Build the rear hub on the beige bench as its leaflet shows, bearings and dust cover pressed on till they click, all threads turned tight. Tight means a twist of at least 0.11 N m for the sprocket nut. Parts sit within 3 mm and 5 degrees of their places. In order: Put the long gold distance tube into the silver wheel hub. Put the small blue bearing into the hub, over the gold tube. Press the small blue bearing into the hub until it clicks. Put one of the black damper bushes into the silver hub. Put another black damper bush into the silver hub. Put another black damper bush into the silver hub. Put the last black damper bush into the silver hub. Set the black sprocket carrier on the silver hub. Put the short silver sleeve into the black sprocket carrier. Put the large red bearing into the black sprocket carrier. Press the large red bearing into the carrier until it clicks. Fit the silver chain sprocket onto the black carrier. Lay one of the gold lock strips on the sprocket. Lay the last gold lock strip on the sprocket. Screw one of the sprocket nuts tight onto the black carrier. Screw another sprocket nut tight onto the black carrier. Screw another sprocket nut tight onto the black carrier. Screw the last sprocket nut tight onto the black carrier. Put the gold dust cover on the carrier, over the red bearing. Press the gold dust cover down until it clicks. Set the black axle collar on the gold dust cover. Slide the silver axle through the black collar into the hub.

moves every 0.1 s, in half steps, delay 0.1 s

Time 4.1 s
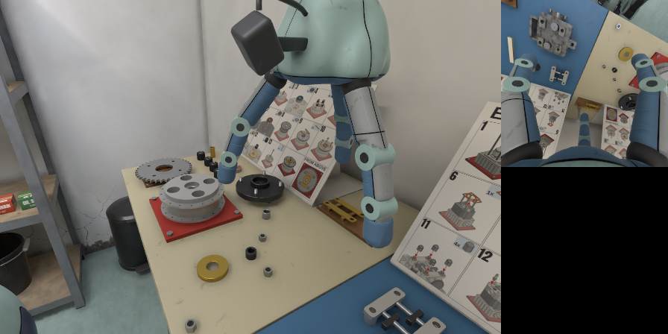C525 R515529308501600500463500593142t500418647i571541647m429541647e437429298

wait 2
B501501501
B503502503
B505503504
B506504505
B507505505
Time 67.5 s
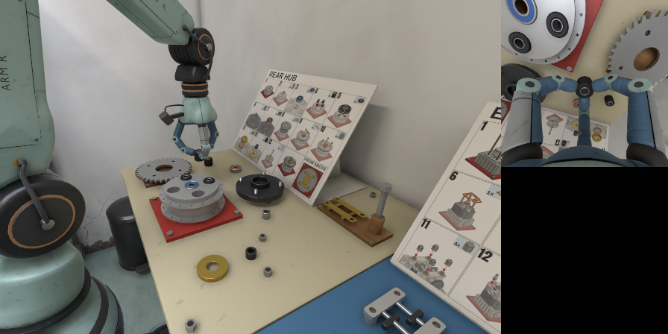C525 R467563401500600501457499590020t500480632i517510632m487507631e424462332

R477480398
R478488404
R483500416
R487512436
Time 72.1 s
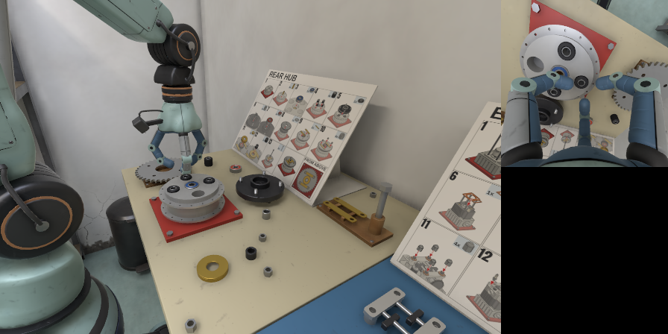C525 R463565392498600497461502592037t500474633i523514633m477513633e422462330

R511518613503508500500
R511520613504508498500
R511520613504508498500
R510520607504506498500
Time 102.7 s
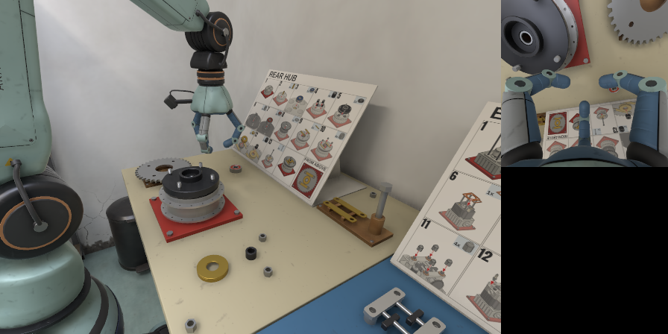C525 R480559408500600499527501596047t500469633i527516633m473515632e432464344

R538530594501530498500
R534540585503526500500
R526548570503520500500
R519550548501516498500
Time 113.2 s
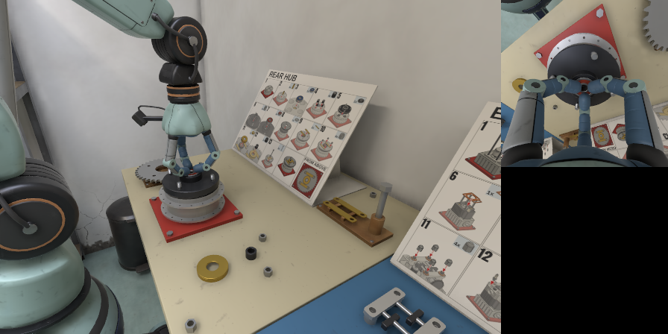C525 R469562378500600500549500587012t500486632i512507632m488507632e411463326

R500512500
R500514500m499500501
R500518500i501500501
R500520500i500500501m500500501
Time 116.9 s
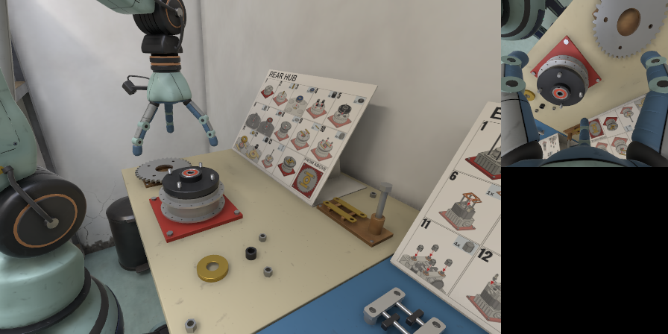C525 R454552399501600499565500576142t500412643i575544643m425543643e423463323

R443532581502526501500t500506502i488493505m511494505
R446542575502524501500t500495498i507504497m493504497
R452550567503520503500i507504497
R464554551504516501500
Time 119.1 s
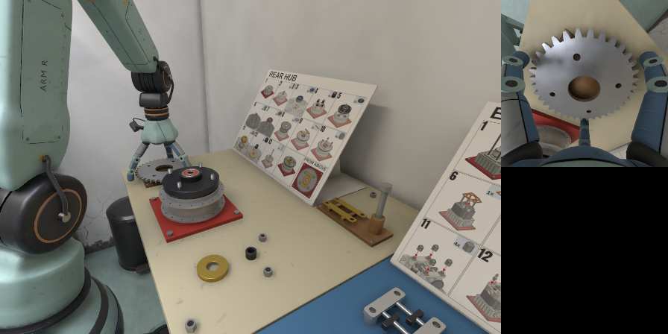C525 R440582420500600500582500558142t500410642i577545642m423545642e434465352

hold
Rt500506503i496497503m503498502
hold
Ri496497503m503498502
Rt500502501i495497502m503499502
Rt500501501i495497502m502499502
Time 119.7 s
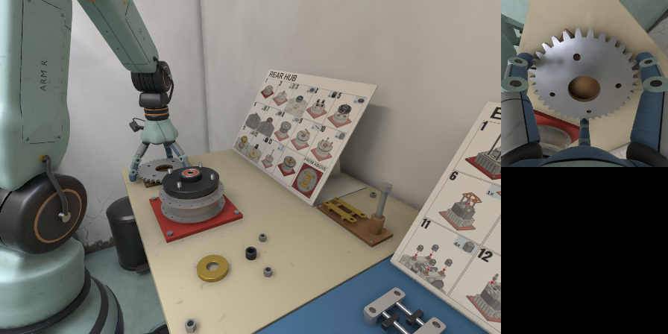C525 R440582420500600500582500558142t500416645i574542645m425543644e434465352

Rt500501501i496498501m503499502
Rt500503502i502501500m504498502
Rt500503501m505497501
Rt500501500i497499501m500499500
Rt500514504i478488506m517490506
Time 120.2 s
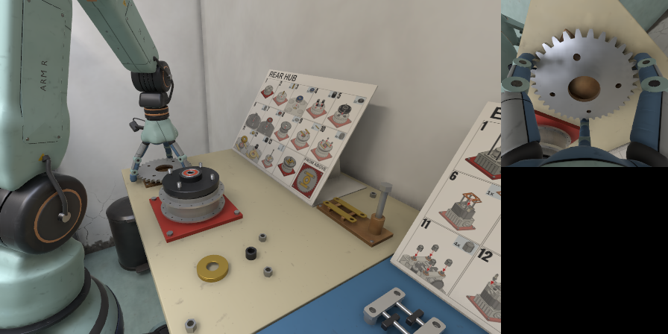C525 R440582420500600500582500558142t500417646i572541646m429541646e434465352

Rt500529506i459477506m536479507
R501500498498500499500t500542505i447470501m552470502
Rt500541505m551470502
Ri449470501
Rt500539505
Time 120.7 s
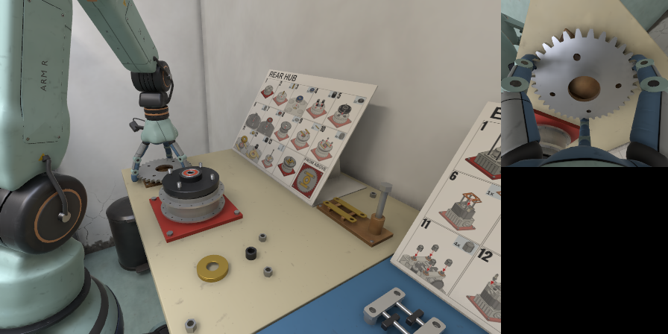C525 R440582420500600500581500558142t500420647i568539647m432540647e434465353

R500502500m549470502
hold
R500500500
R500490500
R500476500
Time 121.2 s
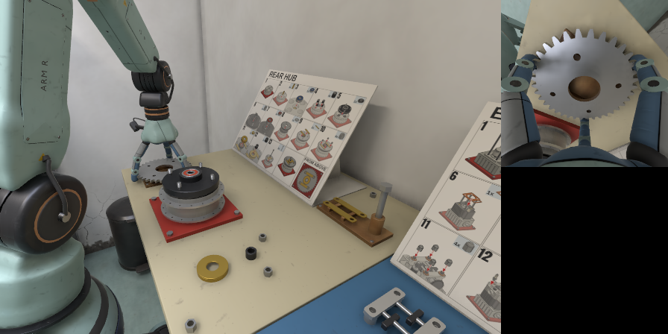C525 R440581420500600499582501558142t500420647i568539647m432540647e434465352

R501450498m549469502
R504430495
R508414488
R514410481
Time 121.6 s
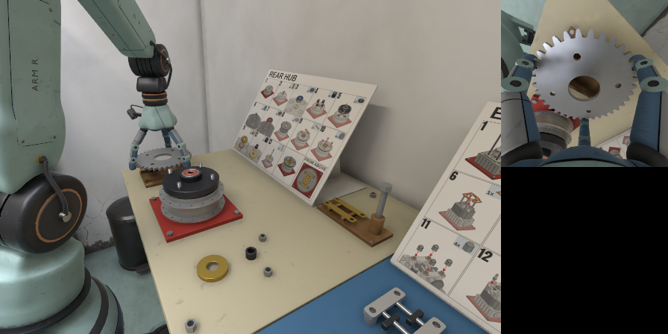C525 R441568419500600500581500558142t500420647i568539647m431539647e433464343

R523418467
R531430455
R540446442
R546462434t499540505i450469501m549468502
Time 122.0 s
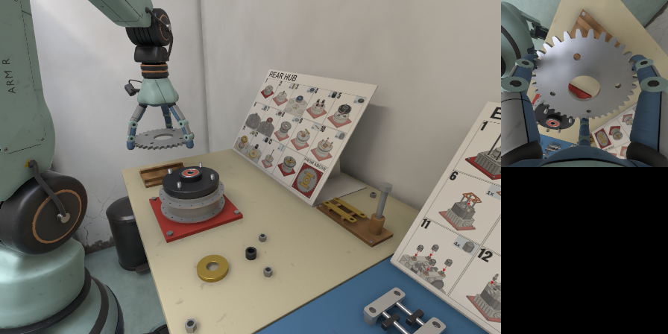C525 R448553409500600500581500558142t500420647i568539647m431539647e429463329

R549480428
R550492427
R550498427
R549504428
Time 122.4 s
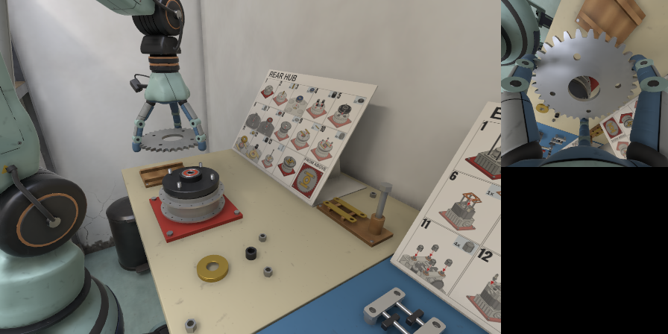C525 R458551394500600500581500558142t500419647i568539647m431539647e419463321

R547510430
R545516436
R536522449t499540505i451468501m548468502
R525524466
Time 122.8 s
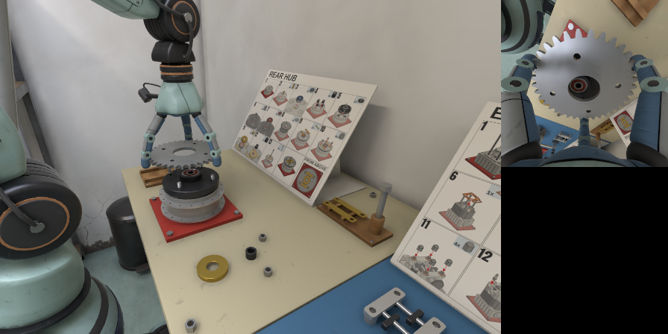C525 R467555380500600500581500558142t500419647i568539647m431539647e410463323

R511520481
R505514491500500500500
hold
hold
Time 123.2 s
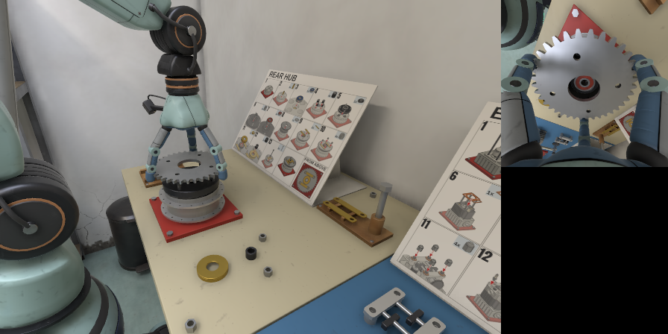C525 R469559378500600500581500558142t500419647i568539647m431539647e409463325

R502496501
Rt499540505i451468501
R500496500t499540505
Rt499540505i452468501
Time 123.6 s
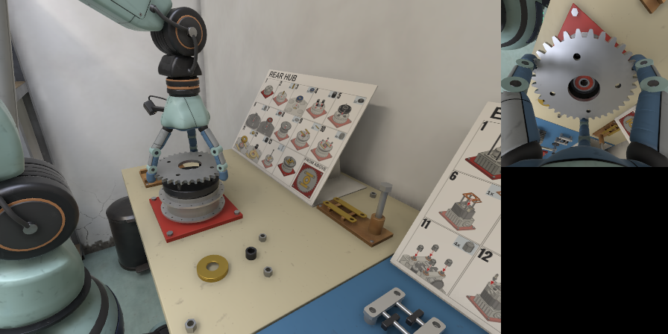C525 R469559378500600500581500558142t500419647i568539647m431539647e410463325

Rt499540505m548467502
Rt499540505
Rt499540505
R500500500499500502500t499540505
R500504500t498540505
R500506500499500502500t498540505
R500506500t498540505i453468501
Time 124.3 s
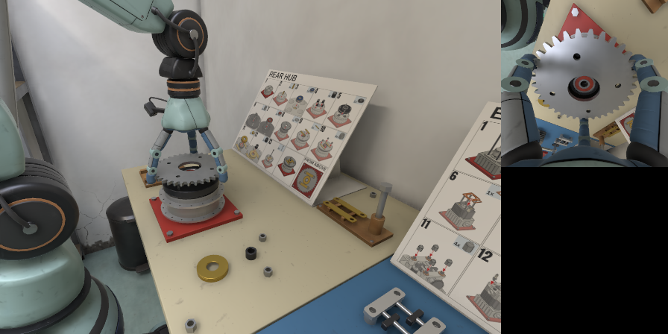C525 R469561378499600499581501558142t500419647i568539647m431539647e411463326

R500504500t498540505
R500502500t498541505
R500502500t498541505
R500504500t498541505
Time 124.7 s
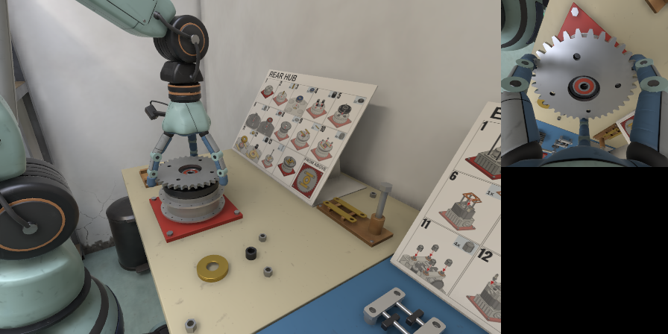C525 R469562378499600499581501558142t500419647i568539647m431539647e411463326

R500504500t498541505
R498502499t498541505
R498504499t498541505
R500506500t498541505i454468502
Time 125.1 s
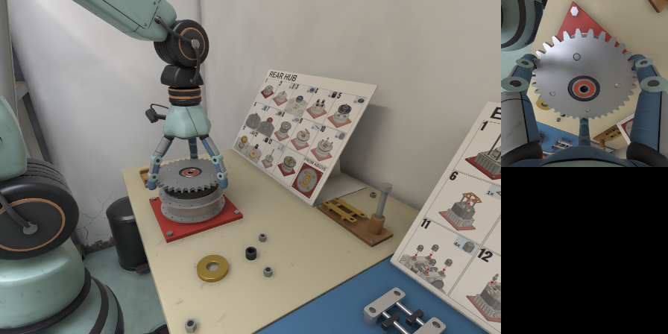C525 R469564378499600499581501558142t500419647i568539647m431539647e412463327

R500506500t498541505
R500506500t498541505
R500504500t498541505
R500502500t498541505
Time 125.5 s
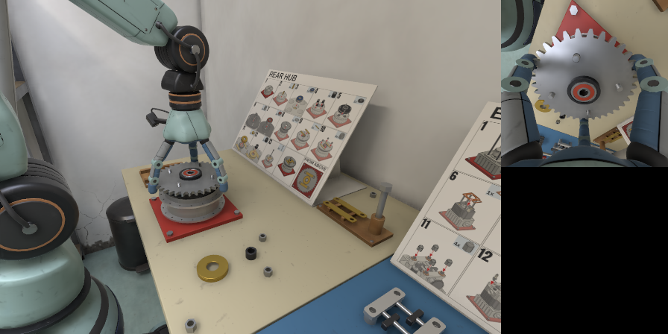C525 R469566378499600499581501558142t500419647i568538647m431539647e413462327

Rt498541505
Rt498541505i455468502
Rt498541505
Rt498541505
R500496500t498541505
Rt498541505i455469502
Rt498541505m547467502
Rt498541505
R500496500t498541505
Rt498541505
Rt498541505i456469502
Rt498541505
Rt498538506i457471503m546470503
R500500500t499518504i480486505m521485505
Rt500499500i500500501m500500501
Rt500498500i502501500m498501500
Rt500497499i503502499m497502499
Rt500495497i505503497m495503497
Ri506504496m495503496
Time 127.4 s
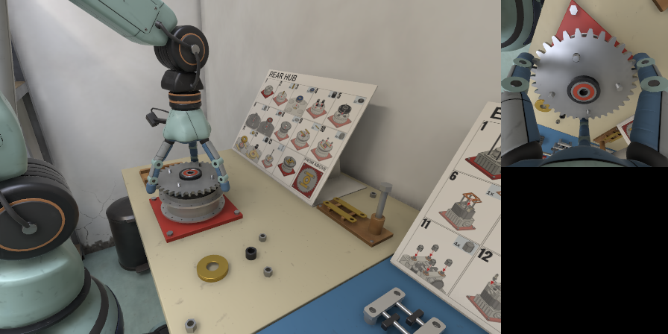C525 R469565378499600499581501558142t500414645i573541645m427542646e413462327

Ri504503497m496503497
Rt500500499i501502499m499501499
Rt500501500
hold
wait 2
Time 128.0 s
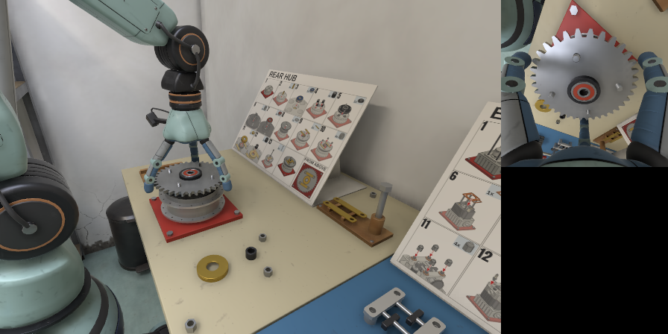C525 R469566378499600499581501558142t500412643i576544643m424544643e413462327

R500498500
R500492500
R500480500
R500464500
R500454500
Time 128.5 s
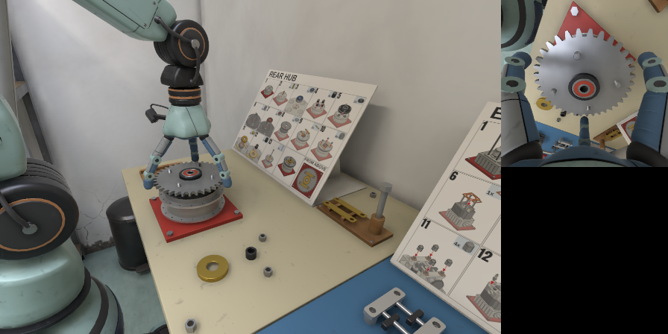C525 R469561378499600499581501558142t500412643i576544643m424544643e411463326

R500462500
R500476500
R500490500
hold
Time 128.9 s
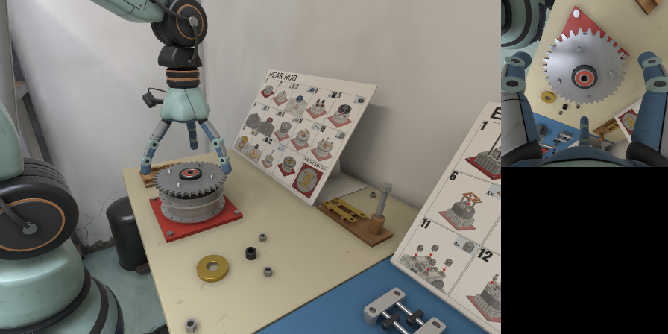C525 R469555378499600499581501558142t500412643i576544643m424544643e409463324

R500500500
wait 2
Rt500501501i499499501m501500501
Rt500502502i498498502m503499502
Rt500504503i496497503m504498503
Rt500505503i496497503m504497503
Rm503498502
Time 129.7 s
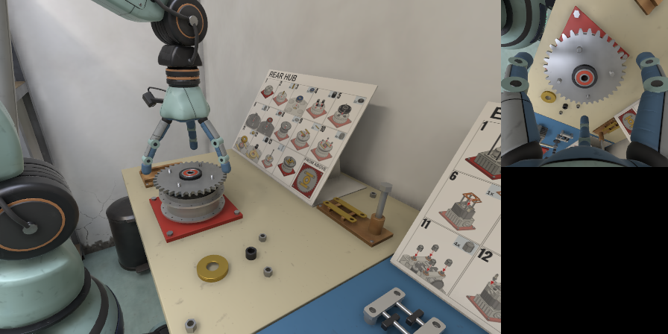C525 R469555378499600499581501558142t500415645i574542645m426543645e409463324

Ri498499501
hold
hold
R500490500t500505500i495497500m506497500
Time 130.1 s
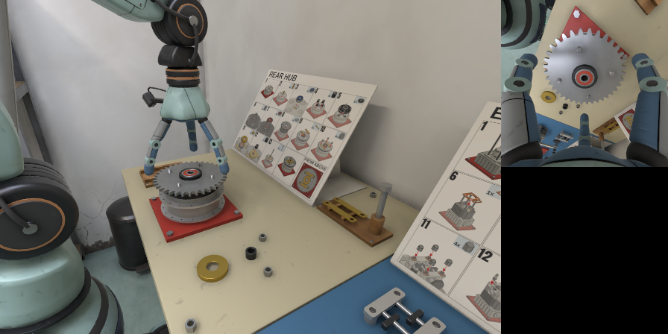C525 R469555378499600499581501558142t500418647i571541647m428541647e409463324

R503478500t500512500i490494500m511494500
R520470499i490494500m510494500
R542466497t500509499i491495499m509495499
R566472494500502500500t500506500i490495500m509495500
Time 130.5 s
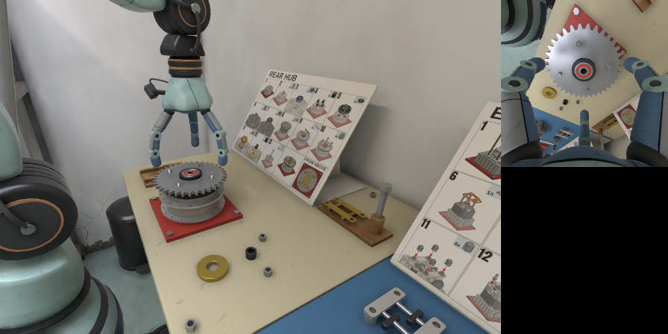C525 R473549377499600499581501558122t500431647i560534647m441534647e409463326

R583482490t500505500i490495500m510494500
R593490491t500506500i489494500m510494500
R593494491498502499500t500507500i490494500m510494500
R591498489500504497500t500508500i490494500m510494500
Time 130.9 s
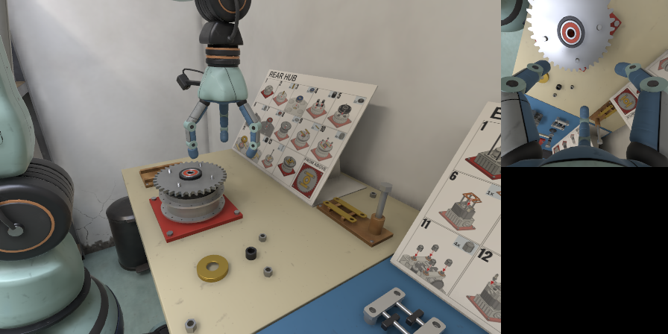C525 R492546375498600499582502557098t500439647i547527647m453527647e419462338

R591500489t500508500i490494499m510494499
R594500489500502497500t500508500i490494495m510494495
R593500491t500508500i490494491m510494491
R590500491500502497500t500509500i489493488m511494488
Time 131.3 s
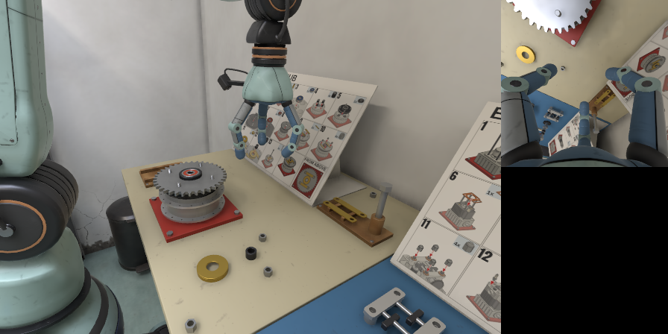C525 R512546373499600500583501556071t500449647i534520642m466520642e433464345

R593500491500504497500t500511496i490494491m510494491
R593500491t500512492i491495495m509495495
R593500491t500512488i498499498m503499498
R590502491501502498500t500511489i496498499m504498499
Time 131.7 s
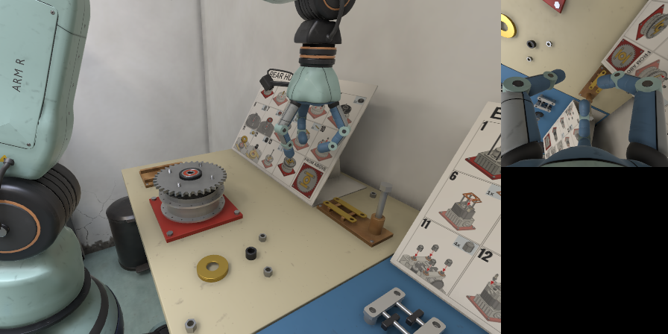C525 R532545371499600500584501554045t500464639i524514633m476514633e450469350

R590506491501504498500t500510493
R590514494t500507498
R586526498498502499500t500503501i499500500
R573546505t500499501i492496496m508495496
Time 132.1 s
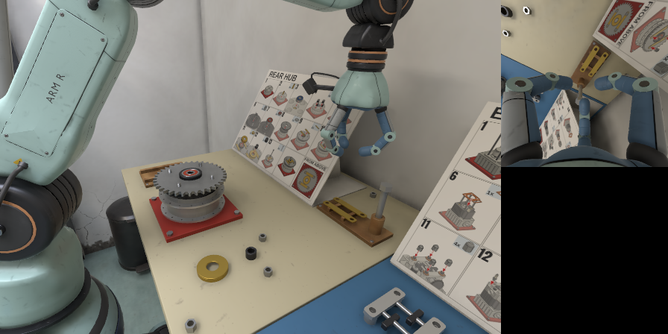C525 R552548369499600500585501552035t500473633i521512633m479513633e468479352

R559562511500502497500t500495501i499500500m501500500
R537568516t500503499i501500501
R517568517500502497500
R504558517m498501501
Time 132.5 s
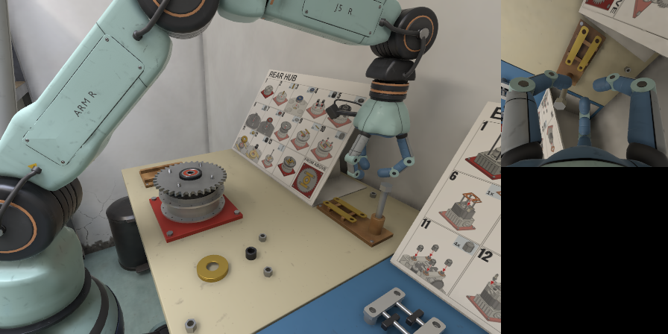C525 R561562372500600499586501551032t500474633i520512633m480512632e478487354

R498546514
R496530510
R496518505
R499508502
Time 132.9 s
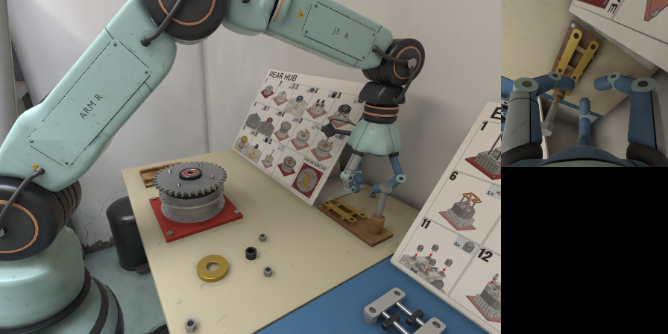C525 R560570374500600499586500551032t500476633i521512633m479512633e478488355

hold
hold
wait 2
R492502506
R485508514
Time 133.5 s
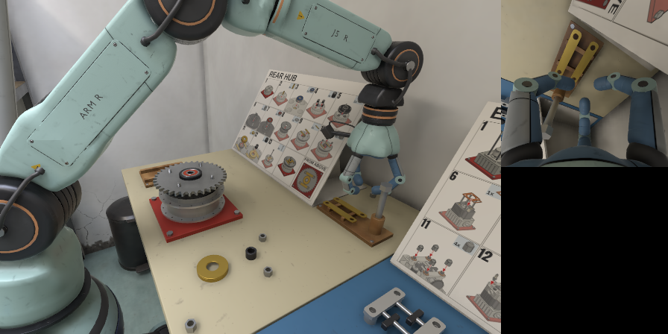C525 R560570375500600500586500551032t500476633i521512633m479512633e478488356

R485526514502500501500
R491542511
R496548505
R499544502
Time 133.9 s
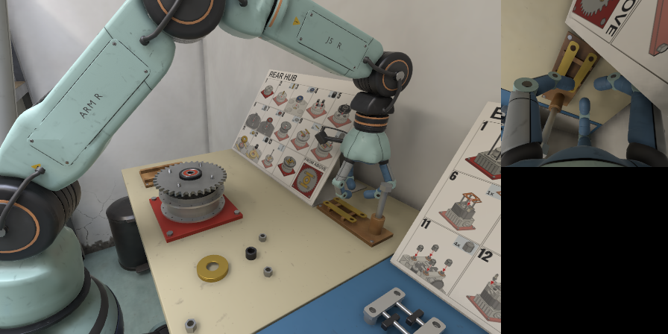C525 R558577377500600500586500551032t500476633i521512633m479512633e478488357

R500530500
R498520499
hold
R501504498
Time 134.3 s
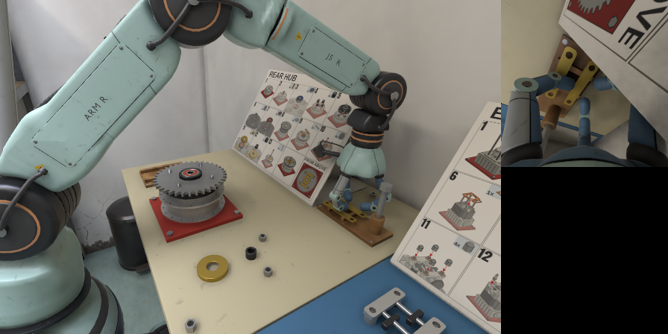C525 R557582377500600500586500551032t500477632i521512633m479512633e479489357

hold
Rt500498501
R500504500t500503501i495497500m504497500
Rt500504501
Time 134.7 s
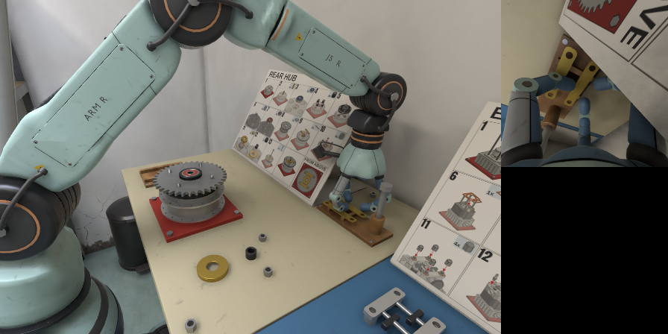C525 R558582377499600500586500551030t500477632i520511633m480512633e480490357

Rm504497500
Rt500503501i495497500m505497500
Rt500503501i495497500
Rt500498501i495497500m505498500
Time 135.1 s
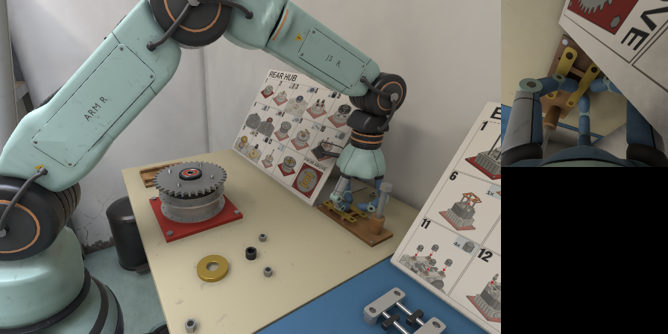C525 R558582377500600500586500551019t500481633i514508633m485509633e480490357

Ri495497499m505497500
Rt500498500i495496499
Ri495496499m505497499
Ri495497499m505497499
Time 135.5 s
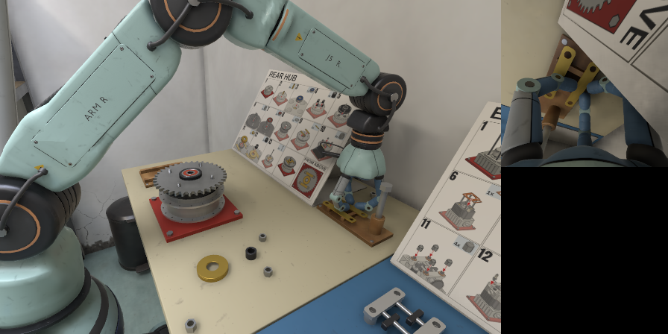C525 R558582377500600500586500551013t500479633i509506633m490507633e480490357

Ri495497499m505497499
Ri496496500m504497500
Rt500502500i498498500m502497500
Rt500504499i498497497m503497497
Rt500506498i496497495m504497495
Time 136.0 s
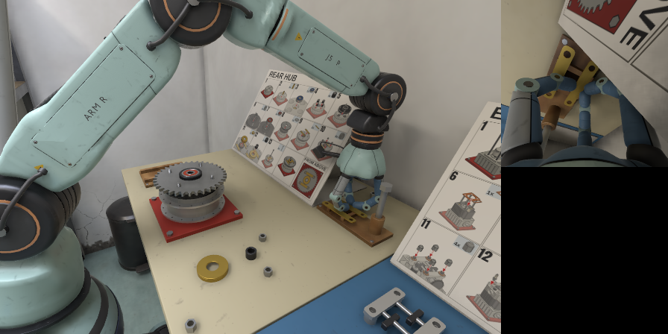C525 R558582377500600500586500551009t500480633i507505632m493505632e479489357

hold
Rt500505498
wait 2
R501490498
R503470497
R504438490
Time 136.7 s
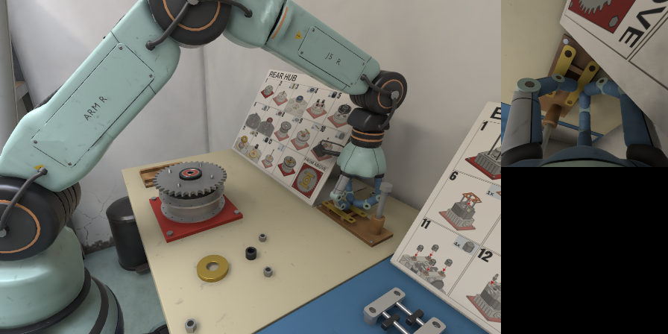C525 R558579377500600500586500551008t500480633i507504632m493505632e479489357

R502412483497500503500
R493400481498500506500
R478398483496500507500
R448412489496500507500
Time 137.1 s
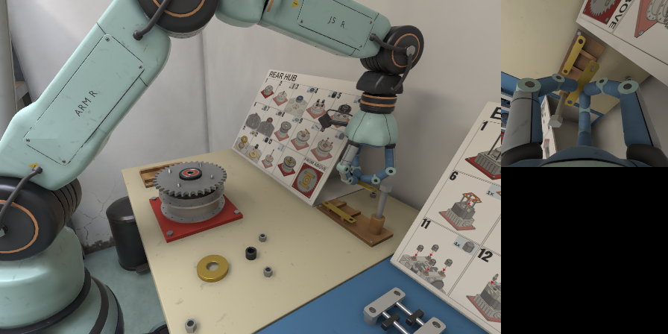C525 R556559373497600499586504551008t500480633i507504632m493505632e474484354

R423434497496500507500
R405464505495500509500
R394492512495500509500
R391508516495500509500
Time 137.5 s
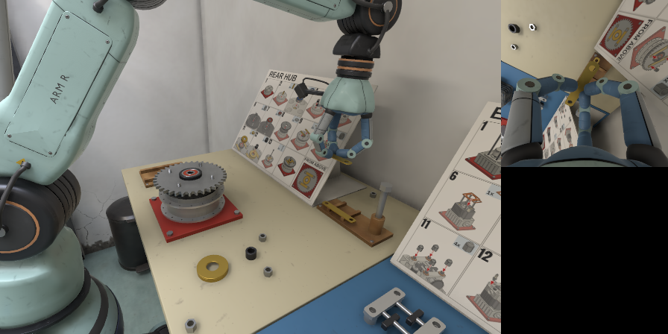C525 R536550374492600496586509551008t500480633i507504632m493505632e459474353

R389516518495500509500
R388520519495500509500
R392518518495500509500
R389518518496500510500
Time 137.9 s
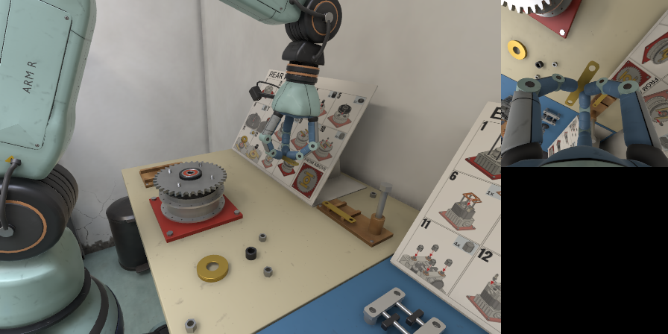C525 R513554377487599492585515550008t500480633i507504632m493505632e444468350

R389520518498500509500
R392520518496500507500
R401518517496500507500
R415516516
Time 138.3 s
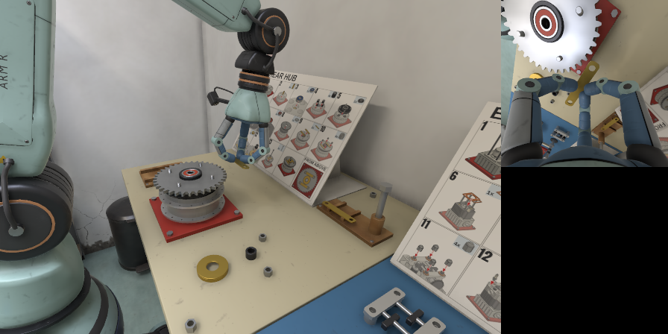C525 R490558381482598489584521550008t500480633i507504632m493505632e433464345

R430512511499500504500
R452508506
R472506505
R487502502
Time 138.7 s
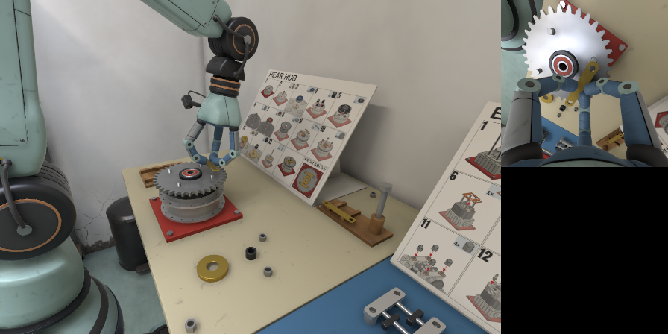C525 R478560383481598489584522550008t500480633i507504632m493505632e428463342

R496500502
hold
hold
hold
R500502500500502500500
